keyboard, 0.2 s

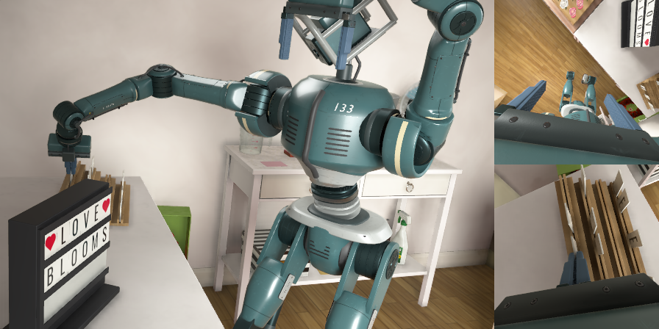R -455 514 1541, -9 87 49, 98 0 19, 2. L 127 81 1025, 0 100 0, -79 0 61, 110. Base. Camera 637, 3 28 96, 99 -11 0

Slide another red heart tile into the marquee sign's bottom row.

R> r7 x2
